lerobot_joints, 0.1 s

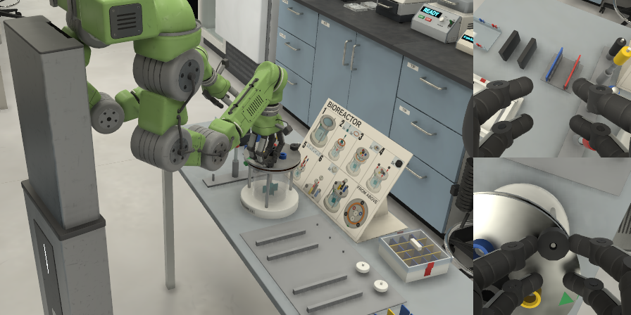R joints -20 -10 63 62 63 -151 -105, 475 -54 190, 0 0 -100, -99 -14 0, 22, tips 18 -18 148, 18 21 147, -18 17 146, -18 -17 147. L joints -3 -40 69 88 16 -92 133, 535 225 247, 64 17 -75, 25 -97 0, 32, tips 18 24 147, 18 -24 147, -18 -25 147, -18 24 147. Torso joints 786. Base. Camera -481 -1223 1033, 51 71 -49, 82 -57 3
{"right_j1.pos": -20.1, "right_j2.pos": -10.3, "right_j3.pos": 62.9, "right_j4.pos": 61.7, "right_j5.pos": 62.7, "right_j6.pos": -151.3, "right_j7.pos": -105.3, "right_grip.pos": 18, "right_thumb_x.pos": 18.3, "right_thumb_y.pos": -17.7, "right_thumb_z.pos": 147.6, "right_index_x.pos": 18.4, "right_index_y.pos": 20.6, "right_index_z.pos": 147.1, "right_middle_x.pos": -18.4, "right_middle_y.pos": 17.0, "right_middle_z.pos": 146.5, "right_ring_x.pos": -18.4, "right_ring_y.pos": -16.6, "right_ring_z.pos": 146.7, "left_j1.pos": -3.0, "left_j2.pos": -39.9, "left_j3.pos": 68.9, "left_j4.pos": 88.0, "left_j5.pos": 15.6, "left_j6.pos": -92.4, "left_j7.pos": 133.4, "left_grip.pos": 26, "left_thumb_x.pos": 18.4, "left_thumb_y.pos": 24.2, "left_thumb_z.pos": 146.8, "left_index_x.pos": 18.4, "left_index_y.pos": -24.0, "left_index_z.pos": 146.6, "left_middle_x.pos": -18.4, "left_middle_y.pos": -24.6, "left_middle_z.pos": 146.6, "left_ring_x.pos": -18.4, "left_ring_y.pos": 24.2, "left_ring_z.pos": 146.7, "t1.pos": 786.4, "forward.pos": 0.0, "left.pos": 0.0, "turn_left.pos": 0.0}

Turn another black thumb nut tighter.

{"right_j1.pos": -20.1, "right_j2.pos": -10.9, "right_j3.pos": 64.3, "right_j4.pos": 59.6, "right_j5.pos": 60.3, "right_j6.pos": -148.5, "right_j7.pos": -106.1, "right_grip.pos": 7, "right_thumb_x.pos": 18.3, "right_thumb_y.pos": -16.7, "right_thumb_z.pos": 146.5, "right_index_x.pos": 18.4, "right_index_y.pos": 19.8, "right_index_z.pos": 146.6, "right_middle_x.pos": -18.4, "right_middle_y.pos": 14.2, "right_middle_z.pos": 146.4, "right_ring_x.pos": -18.4, "right_ring_y.pos": -13.9, "right_ring_z.pos": 146.7, "left_j1.pos": -2.9, "left_j2.pos": -38.7, "left_j3.pos": 66.8, "left_j4.pos": 89.1, "left_j5.pos": 15.7, "left_j6.pos": -92.6, "left_j7.pos": 133.4, "left_grip.pos": 26, "left_thumb_x.pos": 18.4, "left_thumb_y.pos": 24.2, "left_thumb_z.pos": 146.8, "left_index_x.pos": 18.4, "left_index_y.pos": -24.2, "left_index_z.pos": 147.3, "left_middle_x.pos": -18.4, "left_middle_y.pos": -24.5, "left_middle_z.pos": 146.6, "left_ring_x.pos": -18.4, "left_ring_y.pos": 24.1, "left_ring_z.pos": 146.8, "t1.pos": 790.0, "forward.pos": -0.1, "left.pos": 0.1, "turn_left.pos": 0.0}
